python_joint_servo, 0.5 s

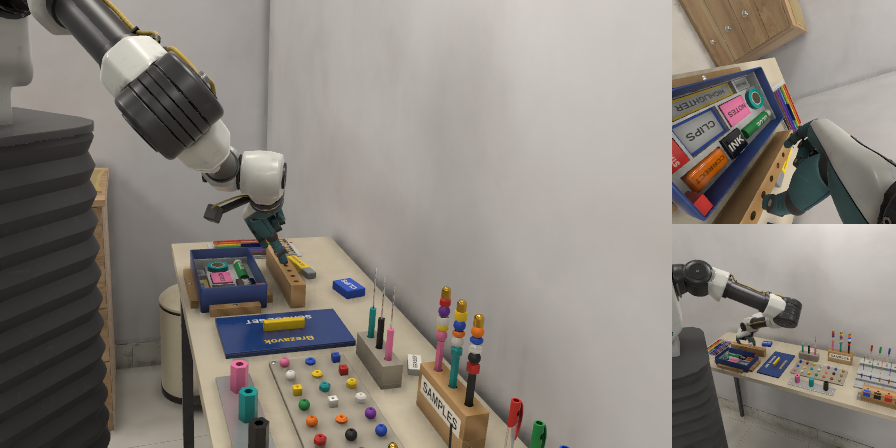R joints -40 60 118 47 -22 -39, 326 -375 81, 38 -22 -90, 56 83 3, 48, tips 15 4 125, 15 90 126, 7 43 74, -10 40 66, -22 39 59. Torso joints 433. Base. Camera -666 -972 494, 87 41 -29, 44 -90 5
arm.servo_j([-0.694, 1.042, 2.059, 0.826, -0.382, -0.687])
arm.gripper.move(0.048)
arm.move_thumb(0.015, 0.004, 0.125)
arm.move_index(0.015, 0.090, 0.126)
arm.move_middle(0.007, 0.043, 0.074)
arm.move_ring(-0.010, 0.040, 0.066)
arm.move_little(-0.022, 0.039, 0.059)
torso.move(0.433)
base.move(0.000, 0.000, 0.000)

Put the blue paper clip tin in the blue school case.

arm.servo_j([-0.319, 1.024, 1.605, 1.531, -0.582, -1.452])
arm.move_ring(-0.010, 0.040, 0.065)
arm.move_little(-0.021, 0.039, 0.059)
